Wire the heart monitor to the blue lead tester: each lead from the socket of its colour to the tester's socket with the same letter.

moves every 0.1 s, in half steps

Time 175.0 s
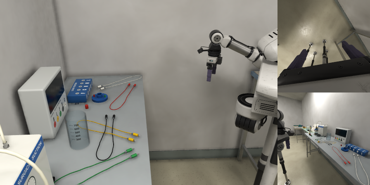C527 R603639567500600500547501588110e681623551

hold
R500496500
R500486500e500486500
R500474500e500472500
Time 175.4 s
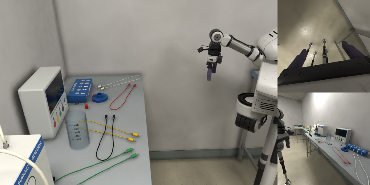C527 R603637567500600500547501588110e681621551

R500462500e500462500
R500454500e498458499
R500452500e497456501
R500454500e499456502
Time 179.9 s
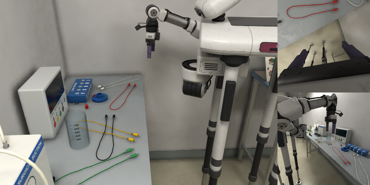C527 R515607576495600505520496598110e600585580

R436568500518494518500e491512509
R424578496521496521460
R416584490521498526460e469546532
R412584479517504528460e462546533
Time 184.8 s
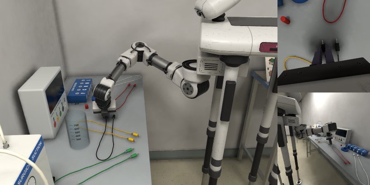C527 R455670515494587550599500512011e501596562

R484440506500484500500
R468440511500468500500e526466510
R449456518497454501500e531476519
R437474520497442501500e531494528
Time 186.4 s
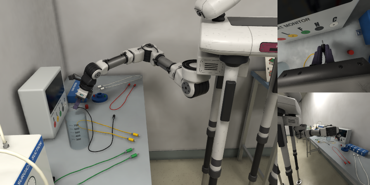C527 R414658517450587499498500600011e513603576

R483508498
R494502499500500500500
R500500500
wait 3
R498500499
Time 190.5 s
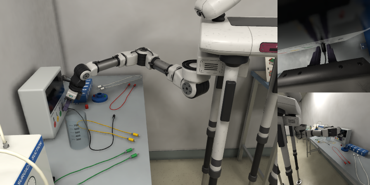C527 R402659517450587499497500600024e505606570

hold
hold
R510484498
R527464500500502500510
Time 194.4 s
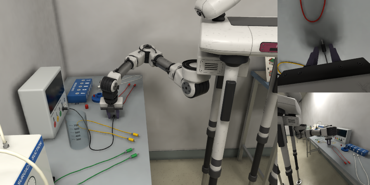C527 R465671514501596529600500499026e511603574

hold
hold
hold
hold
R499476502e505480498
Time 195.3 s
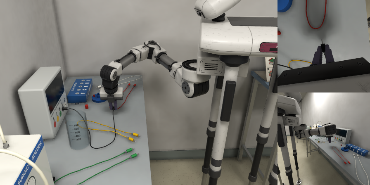C527 R466659519501597522600500496011e519599579

R506458601461524503500e622536570
R506466612455526505500e626548561
R503468613456526508500e618552546
R502472614457526510500e604558533
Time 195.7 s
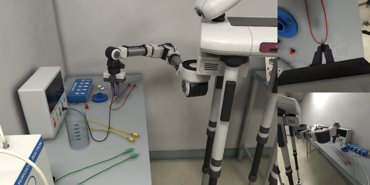C527 R466651539499600495598500479011e545608592

R499474615458526513500e587562522
R489478615456528517500e567560513
R473480611455528518500
R445484600456528523500
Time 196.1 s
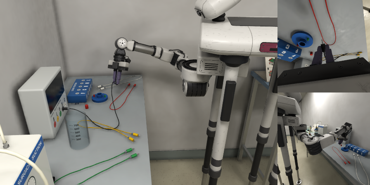C527 R464645567482590460590500457011e560622595

R415486588456530526500
R393490573458530526500e451546492
R380492559462528528500e437536487
R374492557465528530500e428534483
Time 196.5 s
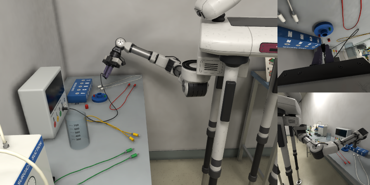C527 R446643583459571443581500441011e550632593

R376492558467528531500e426534478
R380492555469528532500e424530474
R387494550472526531500e425522470
R401504539478522527500
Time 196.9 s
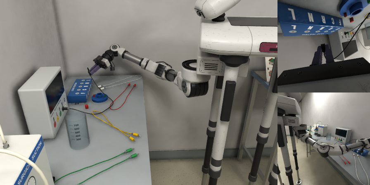C527 R418641597431541440566500425011e534638588

R419514525483516521500
R444522506492510512500
R466524492
R485514490
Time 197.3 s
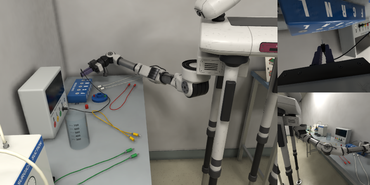C527 R405646600423529443559500420011e524641583

hold
R499500497500500500500
hold
hold
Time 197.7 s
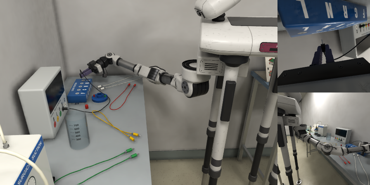C527 R405647600423529443559500419011e524641583

R499504497
R497508496
R496510498
R498510499
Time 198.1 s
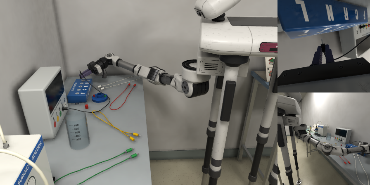C527 R404648599423529443559500420011e524642582

R500512500
R500512500
R500512500
R500512500
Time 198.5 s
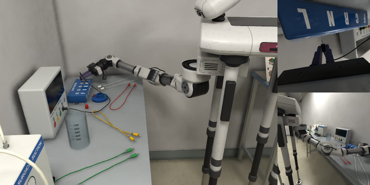C527 R404651599423529443559500420011e524643582

R500512500
R500510500
R500510500
R500512500
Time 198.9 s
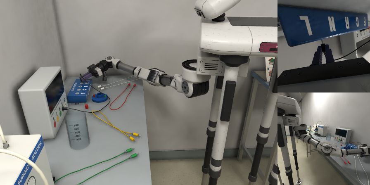C527 R404653599423529443559500420011e524644582

R500512500
R500512500
R500514500
R500516500
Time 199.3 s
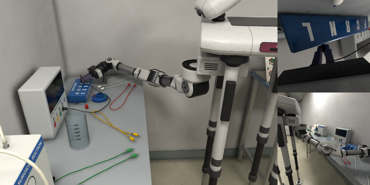C527 R404655599423529443559500420011e523645581

R500516500
R500518500
R500522500
R498526499
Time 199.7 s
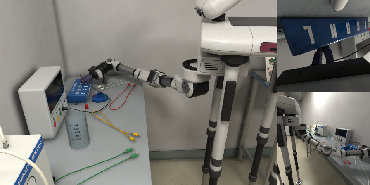C527 R404656599423528443559501419011e523646581

R498528499
R500528500
R500532500
R497504501500500500500
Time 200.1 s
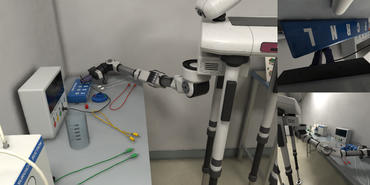C527 R404657599422527443559501419011e523646580

R498504499500500496500
hold
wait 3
R500502500
R500498500501498498500
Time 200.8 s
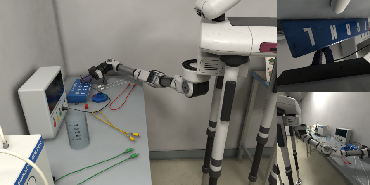C527 R404657599423528443559500419011e523646581

hold
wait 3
R500496500500500500513
hold
hold
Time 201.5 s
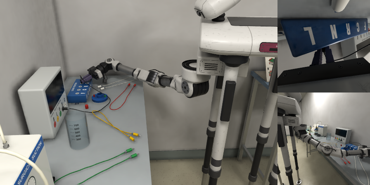C527 R404657599424530443560500420011e523645581

hold
hold
hold
R510498507
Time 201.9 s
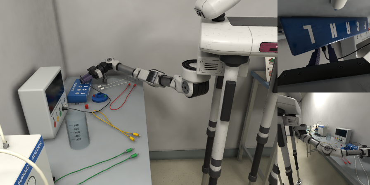C527 R404656599423529443560500420024e523645581

R529490518
R545474517511494496500
R550454498526482488500
R545436471540472482503
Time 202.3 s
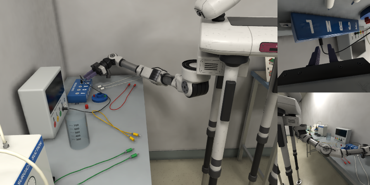C527 R411652602426534442563503422024e528642584

R536430449552466481500e504410520
R528426438560466482500e505406513
R524422436564466487500
R523420434566468492500
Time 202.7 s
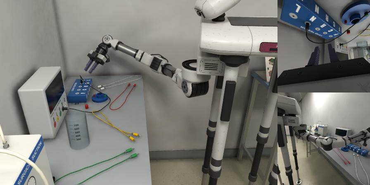C527 R419634589449569449582523448027e529623587

R524418432566468497500
R524424432566468501500e511414496
R524434427565466503500e512418493
R523450425563464504500e509430491
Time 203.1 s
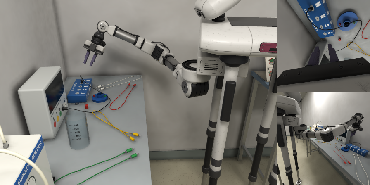C527 R424619576457587475590539481027e531605587

R522466422559460502500e503446488
R521484421556456503500e505456489
R519500425554454504500e504464491
R517516428554452504500e505474494
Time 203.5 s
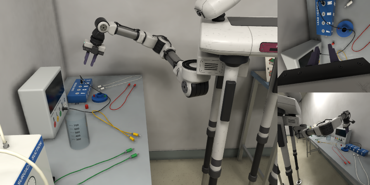C527 R429614557458590505586539534027e532594584

R516528430551450505500e504484495
R514538431548448506500e505490498
R514544435547448509500
R514546435543444512500
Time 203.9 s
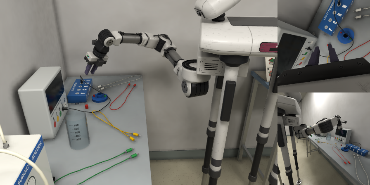C527 R432621542448583520563521575027e533592584

R514548435536442513500
R516546435531438513500e521526517
R520544432524434514500e530534521
R525540430518432513500e533542523
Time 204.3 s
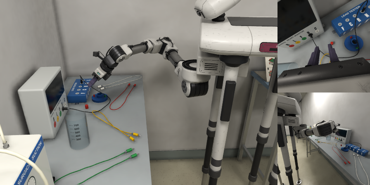C527 R436630530434574513526505597027e538597587

R531540428515430510500e533550523
R535540428512430508500e532552520
R539538428509428504500e531548518
R543536430506428501500e523542511
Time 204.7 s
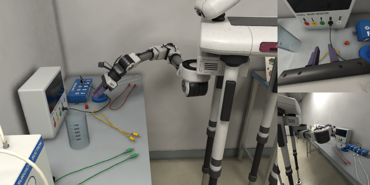C527 R444640512430568479467494594027e545608592

R546534433506430496500e514534509
R550530438507430495500
R554530439508430493500
R556528440512430490500
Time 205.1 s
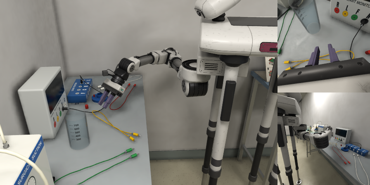C527 R455646498450572451424492565027e545615593

R558528444514430489500
R560526445517428488500
R561526447519428489500
R561524452522430491500e427490471
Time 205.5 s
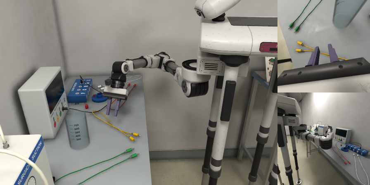C527 R468652486486581443402494517027e532620589

R561524456523430493500e427478467
R559522457523432498500e424476459
R553522459522436500500e424484454
R546518465520442501500e432482453
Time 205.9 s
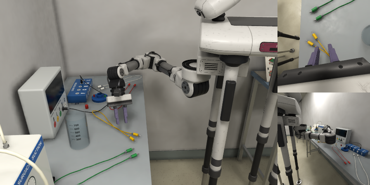C527 R481657477513590458406498466027e516616580

R538516472516450503500e446484460
R528512478512462503500
R521508484510472503500
R513506491505484503500
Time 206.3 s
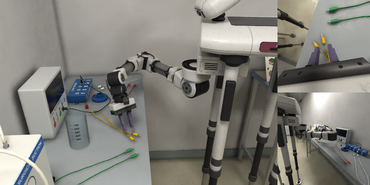C527 R487660472522594473421501439027e506613572

R506502496502494501500
hold
R498500499500500500500
hold
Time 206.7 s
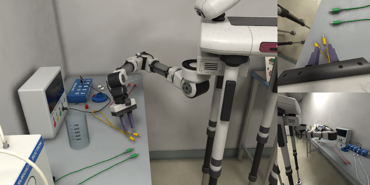C527 R488660471522594474423501437027e505613571

R502508496
R504520491
R506530487
R508534488e494510495
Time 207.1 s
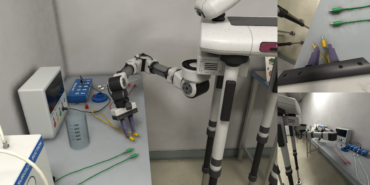C527 R489665469523594474423501437027e504615570

R507530490499500502500e495508496
R506526492e498508499
R505520494
R502514496
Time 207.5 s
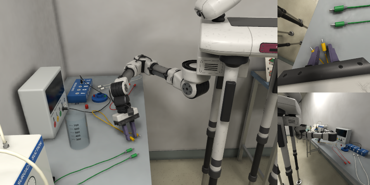C527 R491670467522594474423500437027e503617570

R501508498
hold
hold
R500500500500500500473
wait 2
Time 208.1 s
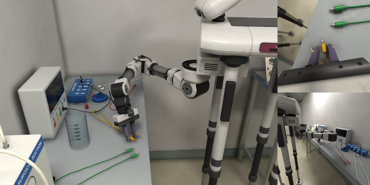C527 R491671467522594474423500437027e503617570

hold
hold
hold
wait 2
R500476500
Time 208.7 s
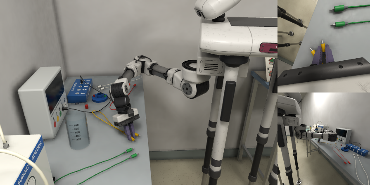C527 R491671467522594474423500437011e503617570

R498448504
R493430523502504501500e518462513
R485426548504508500500e532460525
R472434580506512501500e555464542
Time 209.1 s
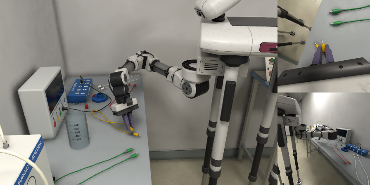C527 R489658473520595475421501439011e507611572

R463446604507518504500e571474550
R464452616511520505500e577476548
R467452618514518509500e575470539
R471452619515518514500e581464535
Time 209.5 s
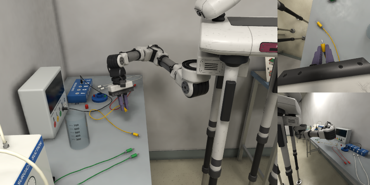C527 R481646496513597479413501451011e523605583

R476450622520518519500e584464532
R484448624524518525500e590462526
R491448624528520529500e596464522
R494446626531520533500e599468517
